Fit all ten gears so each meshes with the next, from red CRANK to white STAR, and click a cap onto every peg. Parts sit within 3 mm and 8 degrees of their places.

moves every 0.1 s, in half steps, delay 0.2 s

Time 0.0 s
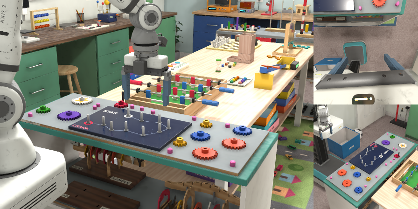C520 R489588512500600500590500457110e420476480

hold
B503500499
B511500497
B522500494
B532500490
B541499485
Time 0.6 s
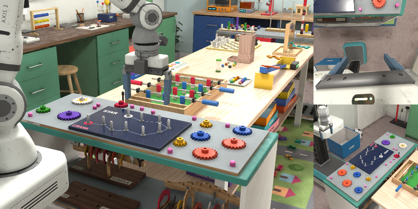C520 R490588514500600500590500457110e421476482

B547499482
B550499481
B549499481
B546499481
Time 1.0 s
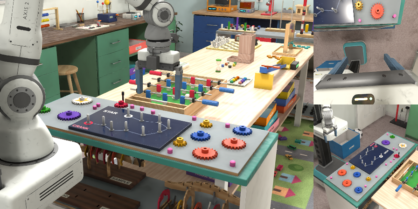C520 R499588528500600500589500455110e428476495

B540498483
B532498486
B522498491
hold
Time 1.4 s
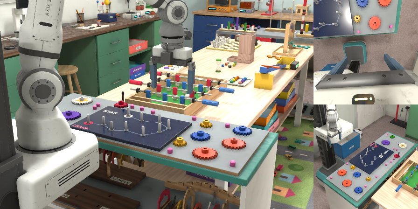C520 R508588540500600500587500451110e437476511

hold
hold
hold
hold
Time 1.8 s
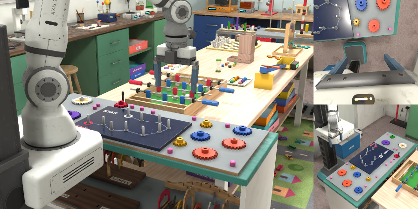C520 R510588542500600500587500451110e440476515

R494498513500500500460 B500500500
R485496532500500500460
R474498562500500500460
R465498587500500500460
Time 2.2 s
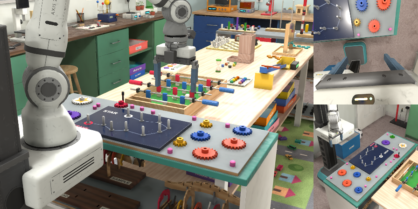C520 R510588544500600500587500451109e440476515

R459498600500500500460
R456500606500500500460
R455502607501498501460
R455500607501498501465
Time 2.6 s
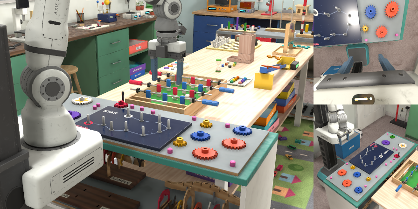C520 R503587561500600499587499450073e439476519

R456500606
R456500606
R455500607501498501500
R455500607
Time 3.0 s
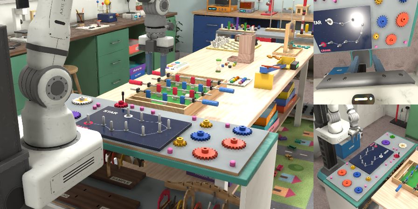C520 R495588583500600499587499451037e440478527

R455500607
R456502606500498500500
R456502606
R455504607503496500500
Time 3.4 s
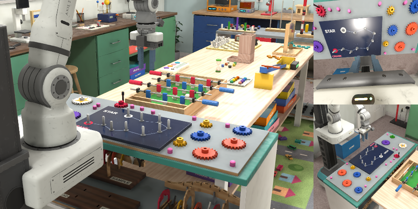C520 R485588607500600499588500452033e442482540

R455506607
R456510606
R458514604501498501500
R458520604
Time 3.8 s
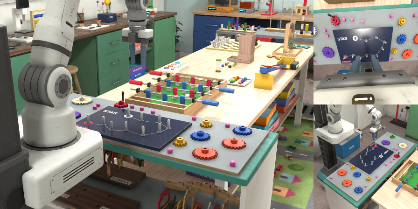C520 R477588626500600500589500454033e442486550

R456524603500498500500
R458530602500498500500
R457538599
R460548596
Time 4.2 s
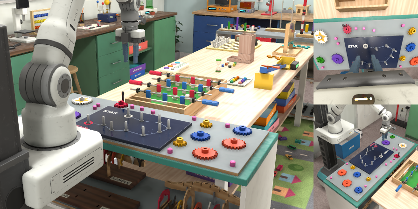C520 R469592647500600499589500455033e442495565

R463560590
R466570583503498500500
R470582570
R475590558
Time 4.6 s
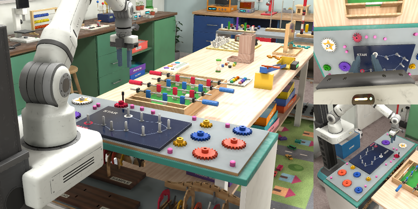C520 R461603666500600499590500456033e441508581

R482598541
R489596528
R495576512
R496550504
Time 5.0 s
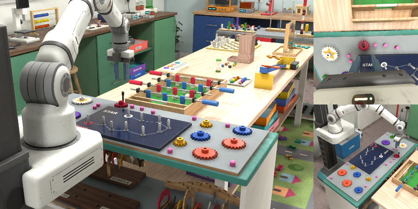C520 R457621677500600500590500456033e440524593

R499526501
hold
R500502500
R501500499
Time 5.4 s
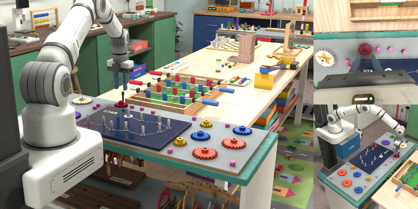C520 R456631678500600500590500456033e440531597

hold
hold
hold
R499500501
R497504503
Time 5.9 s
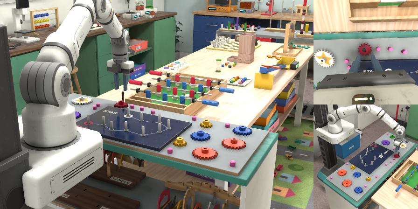C520 R457631678500600500590500456033e440531597

R499524504
R499546504
R499566501
R497570500
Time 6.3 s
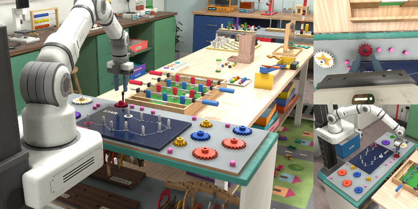C520 R456634679500600500590500456033e440532597

R499556499
R500536500
R500518500
R500506500
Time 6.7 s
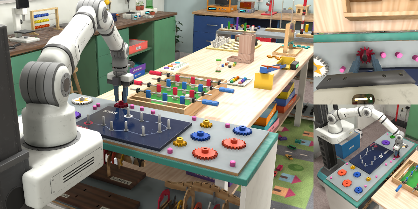C520 R456646679500600500590500456033e440540601

hold
hold
R500498500500500500467
hold
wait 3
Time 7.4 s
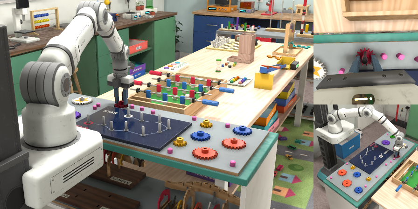C520 R456648679500600500590500456033e441542601

hold
R500492497
R500476497
R495452488500498500500
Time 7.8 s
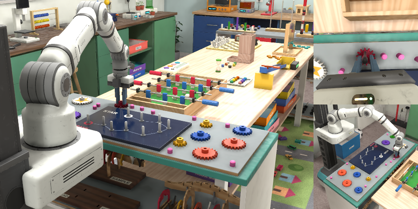C520 R456648679500600500590500456023e441542601

R487426472
R474420448500496500500
R463432424500494500500
R458458406497490500500
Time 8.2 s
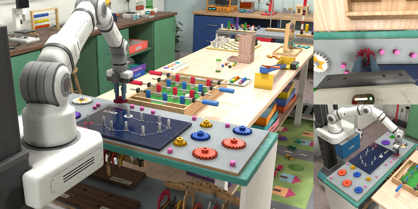C520 R455640677500600501590500457023e440534598

R455476398497490500500
R452490395499488501500
R450496394500488500500
R453498394500488500500
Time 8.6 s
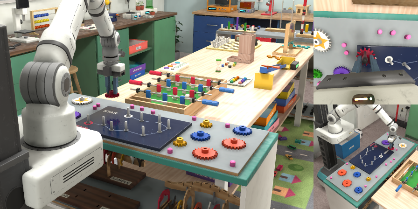C520 R447630660500600500593500462023e435514588

R452498395500490500500
R453502396499494501500
R455506401497496500500
R463512419
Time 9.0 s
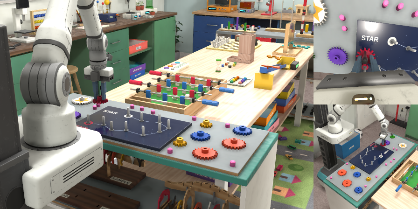C520 R437630639500600501595500470023e430502577

R474516445
R486516471
R495510488
R500504497
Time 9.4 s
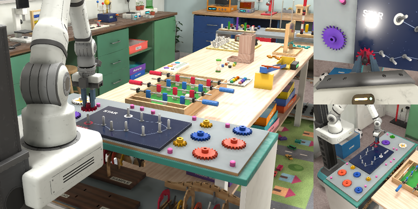C520 R428632622500600500596500472023e425496571

R500502500
hold
hold
hold
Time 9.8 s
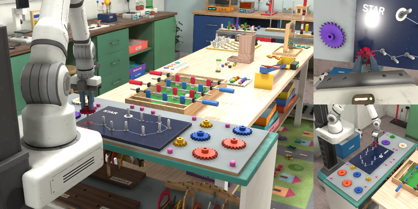C520 R428633621500600500596500472023e425497572

R501504501
R500512503
R500518503
R500520500
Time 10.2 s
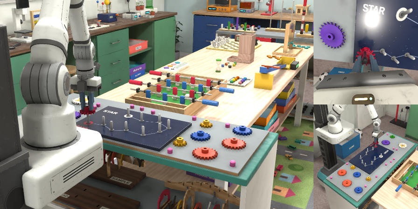C520 R428634621500600500596500472023e425497572

R501530499
R500542500
R500540500
R499526499
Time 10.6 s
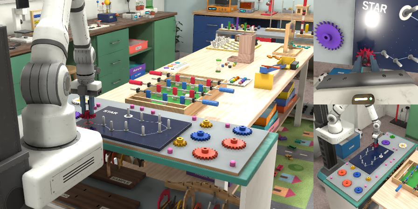C520 R428639621500600500596500472023e425500575

R499512499
hold
R500500500
hold
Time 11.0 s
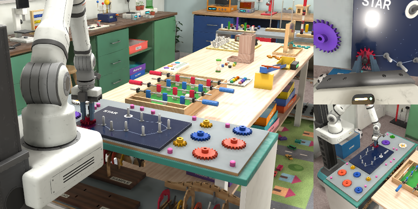C520 R428644621500600500596500472023e426503579

hold
R500500500501500501510
hold
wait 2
R501490499
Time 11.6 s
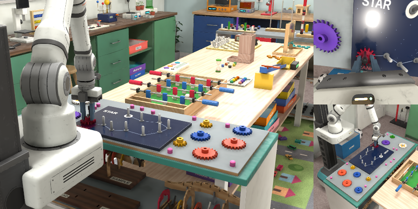C520 R428644621499600501596501472033e426503579

R501472499
R504446498
R511420494
R525418487500502500500
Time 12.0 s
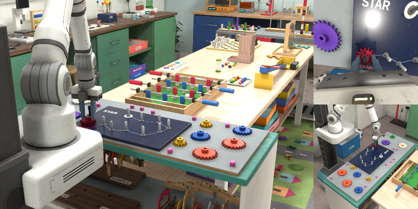C520 R428642621499600501596501472033e426502577

R543444476
R562474464499502499500
R585492453499504499500
R599498443
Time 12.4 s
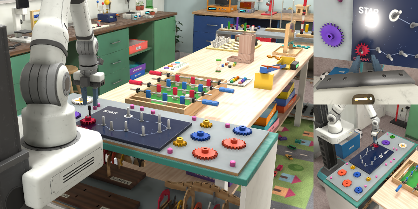C520 R433628619499600501596501471033e428493567

R604500440500506500500
R606500442500506500500
R607500440499508499500
R607500440499508499500
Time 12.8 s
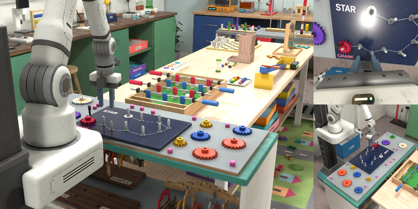C520 R451627608499600501595501468033e437490560

R606500439500510497500
R606500439500510497500
R607500440499510499500
R606500442500508500500
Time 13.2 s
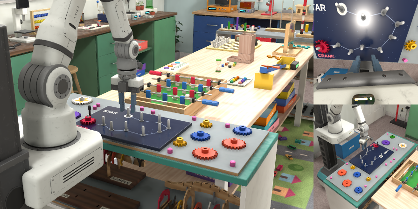C520 R472627595500600501593501463033e448489554

R606500442500508500500
R607500440499508499500
R609500441499508499500
R609500441499508499500
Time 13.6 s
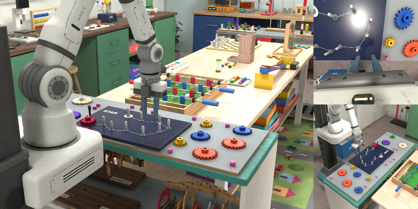C520 R493627583499600501590501457033e459490547

R607500440500506497500
R606506442500504497500
R604516443
R596534446499502499500
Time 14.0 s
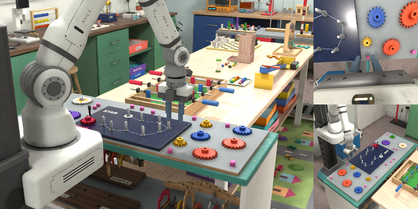C520 R514627570500600501588500452033e470493540

R581556454
R556564467500502500500
R530558484
R511540494
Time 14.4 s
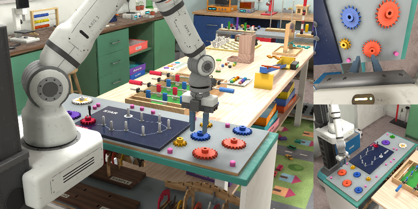C520 R533633559500600500587500451033e483500536

R500520500
hold
R499502501
hold
